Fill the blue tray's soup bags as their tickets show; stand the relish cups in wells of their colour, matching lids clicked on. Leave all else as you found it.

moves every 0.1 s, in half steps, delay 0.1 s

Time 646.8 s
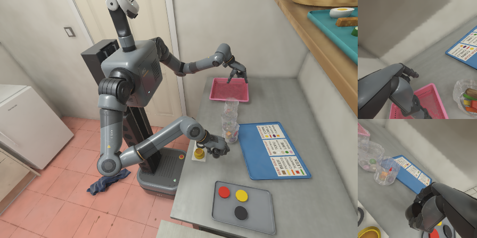C544 R523669366501600500600499498035t517521624i526572625m506572625r487542558e415637337 L578650481500600500400500509069t517513622i529399625m506456575r487460566e488642528

R452528601502488500500
R456534588502490500500
R466530567500492500500
R478524547500494500500
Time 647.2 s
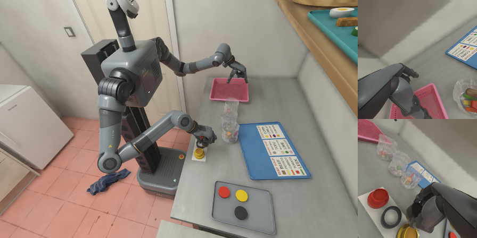C544 R513675386501600500600499507035t517521624i526572625m506572625r487542558e410641344 L578650481500600500400500509069t517513622i529399625m506456575r487460566e488642528

R488514524502496502500
R497506508
Rt502507499m500497499
R500500500
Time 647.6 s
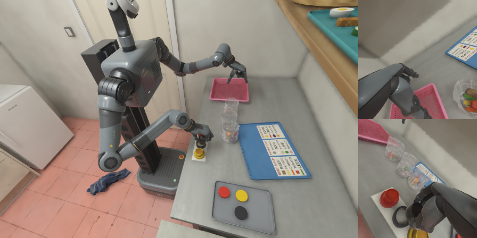C544 R511678391500600500600500509035t517521624i526572625m506572625r487542558e408643346 L578650481500600500400500509069t517513622i529399625m506456575r487460566e488642528

hold
hold
hold
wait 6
R495508507
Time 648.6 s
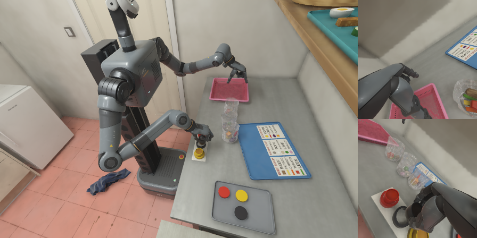C544 R511678391500600501600500509035t518521624i526572625m506572624r487542558e408643346 L578650481500600500400500509069t517513622i529399625m506456575r487460566e488642528

R489518514
R489522516
R492518511
R495512505
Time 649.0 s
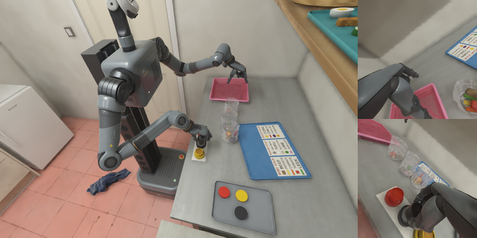C544 R509681394500600501600500509035t518521624i526572625m506572624r487542558e407643348 L578650481500600500400500509069t517513622i529399625m506456575r487460566e488642528

hold
Rt500507499
hold
hold
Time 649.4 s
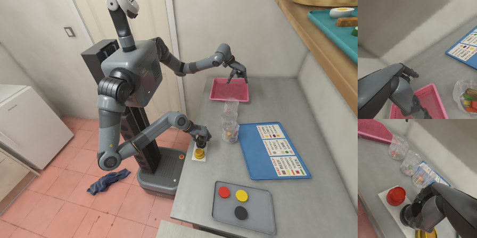C544 R509682394500600501600500509035t518521624i526572625m506572624r487542558e406644348 L578650481500600500400500509069t517513622i529399625m506456575r487460566e488642528

hold
hold
R500504498
R500510498
R500512500
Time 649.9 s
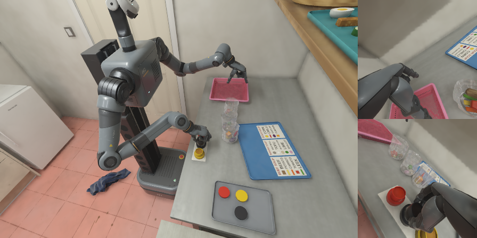C544 R509683394500600501600500509035t517521624i526572625m506572624r487542558e406644348 L578650481500600500400500509069t517513622i529399625m506456575r487460566e488642528

R500510500
R500510500
R500512500
R500512500
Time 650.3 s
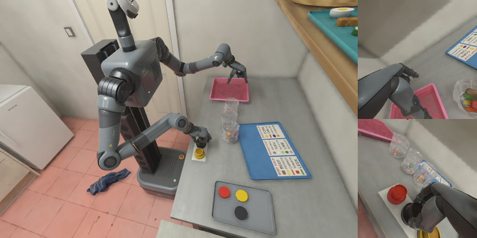C544 R509686394500600501600500509035t517521624i526572625m506572624r487542558e406644349 L578650481500600500400500509069t517513622i529399625m506456575r487460566e488642528

R500510500
R500510500
R500510500
R500500500
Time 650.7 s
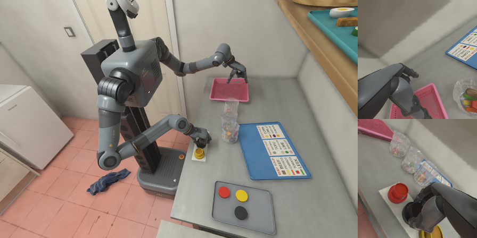C544 R509687394500600501600500509035t517521624i526572625m506572624r487542558e405644349 L578650481500600500400500509069t517513622i529399625m506456575r487460566e488642528

hold
hold
hold
hold
R500500500
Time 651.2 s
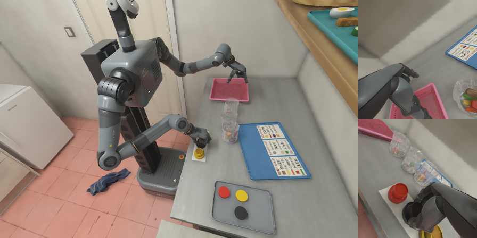C544 R509687394500600501600500509035t517521624i526572625m506572624r487542558e405644349 L578650481500600500400500509069t517513622i529399625m506456575r487460566e488642528

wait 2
Rt500506499i500497499m500498499
Rt500502500i500499500m500499500
Rt500499500i500501500m500501500
Rt500499500i500501500m500501500
Rt500498500i500502500m500502500
Rt500498500i500502500m500503500
Rt500495500i500504500m500504500
Rt500497500i500504500r500499502
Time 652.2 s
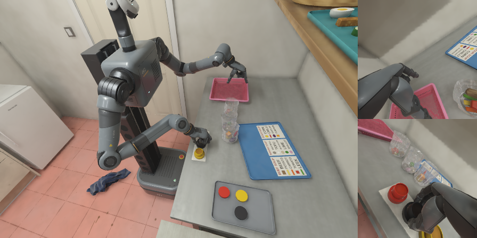C544 R509687394500600501600500509041t517518624i526575625m506575624r487542558e405644349 L578650481500600500400500509069t517513622i529399625m506456575r487460566e488642528

Rm500502500r500499505
Rr500499505
Rm500501500r500499505
Rr500499504
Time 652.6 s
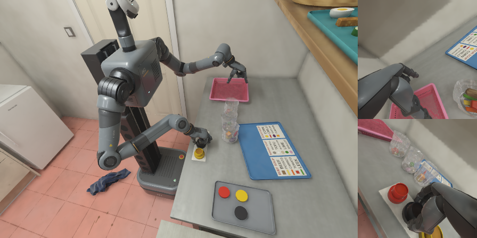C544 R509687394500600501600500509046t517515624i526578625m506577624r487541563e405644349 L578650481500600500400500509069t517513622i529399625m506456575r487460566e488642528

hold
hold
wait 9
R500472500
R503444494
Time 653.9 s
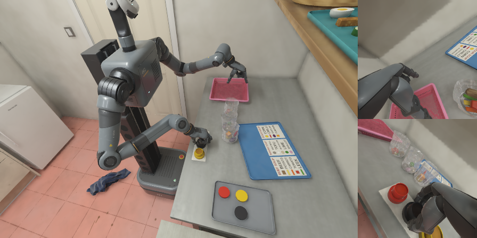C544 R509687394500600501600500509047t517515624i526578625m506578624r487540566e405644349 L578650481500600500400500509069t517513622i529399625m506456575r487460566e488642528

R519436463
R535448427t500498500i500503500m500503500
R548470401500500500500t500493500i501507500m500508500
R556490386m500507500
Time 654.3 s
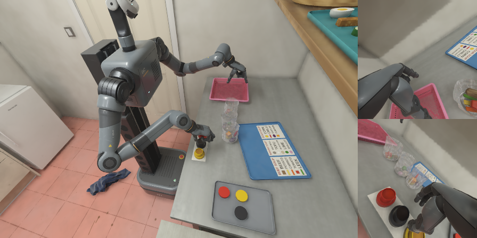C544 R513676386500600500600500509047t517515624i526579625m506579624r487540566e409641344 L578650481500600500400500509069t517513622i529399625m506456575r487460566e488642528

R559500380
R559502380
R559502382i500501500
R559500382
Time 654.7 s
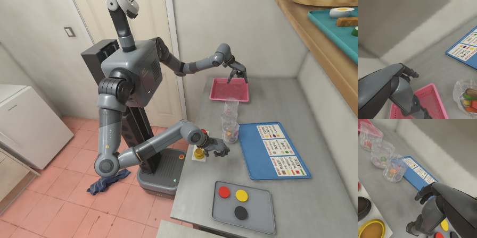C544 R525675361500600501600500509060t517508624i527585625m506585624r487540566e415635335 L578650481500600500400500509069t517513622i529399625m506456575r487460566e488642528

R557502382
R557502384
R556502386
R553502394
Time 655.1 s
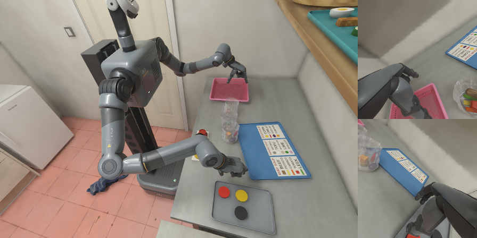C544 R538675335500600501600500509061t517508624i527585625m506585624r487540566e425629329 L578650481500600500400500509069t517513622i529399625m506456575r487460566e488642528

R543500416
R528500444
R513502474
hold
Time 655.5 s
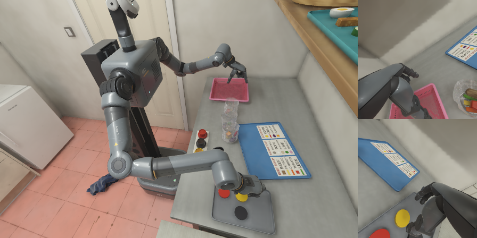C544 R548675316500600501600500509061t517508624i527585625m506585624r487540566e436625327 L579650481500600500400500509069t517513622i529399625m506456575r487460566e488642528

hold
R498500500
hold
hold
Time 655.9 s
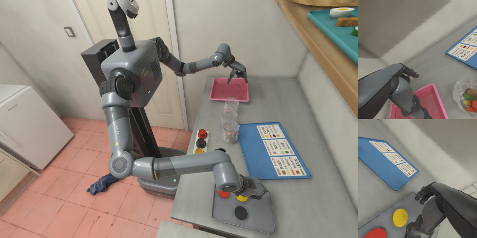C544 R548676316500600500600500509061t517508624i527585625m506585624r487540566e437625327 L578650481500600500400500509069t517513622i529399625m506456575r487460566e488642528

hold
hold
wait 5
R497518508
R493538515
